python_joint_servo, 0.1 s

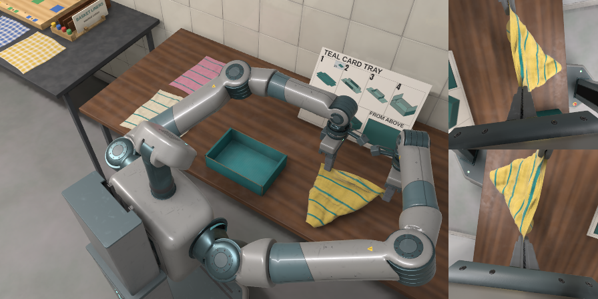R joints 123 52 -117 92 -71 89 109, 616 -389 134, 0 0 -100, 96 29 0, 2. L joints 111 -10 -95 68 112 -90 -1, 572 -189 145, 0 -1 -100, -98 -20 0, 2. Torso joints 509. Base. Camera -228 -602 1257, 41 49 -77, 73 -68 -4
right.servo_j([2.147, 0.906, -2.039, 1.613, -1.233, 1.558, 1.900])
right.gripper.move(0.002)
left.servo_j([1.937, -0.167, -1.650, 1.187, 1.954, -1.569, -0.024])
left.gripper.move(0.002)
torso.move(0.509)
base.move(0.000, 0.000, 0.000)

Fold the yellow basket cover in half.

right.servo_j([2.169, 0.914, -2.031, 1.624, -1.224, 1.577, 1.910])
right.gripper.move(0.005)
left.servo_j([1.961, -0.164, -1.639, 1.203, 1.961, -1.586, -0.008])
left.gripper.move(0.005)
